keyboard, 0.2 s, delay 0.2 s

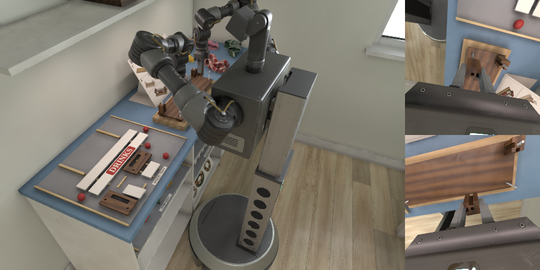R 13 754 1395, 0 100 0, 35 0 94, 29. L -92 768 1131, 0 100 0, -92 1 38, 29. Base. Camera 948, 2 67 74, 100 -3 0

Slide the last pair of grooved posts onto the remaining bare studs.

R> d19 w42 e1 x29 L> x29
